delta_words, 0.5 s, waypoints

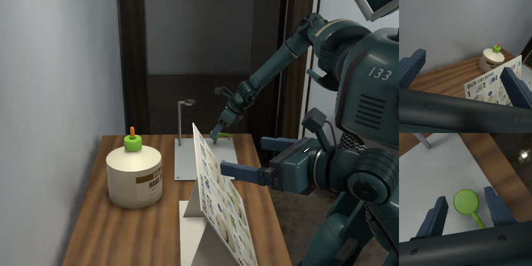R 65 771 1580, -52 84 17, 31 0 95, 55. L 86 385 698, -77 19 61, 63 2 78, 110. Base. Camera 821, 0 44 90, 100 -1 0

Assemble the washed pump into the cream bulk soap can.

R down 1 away 1 tipaway 0 close 40
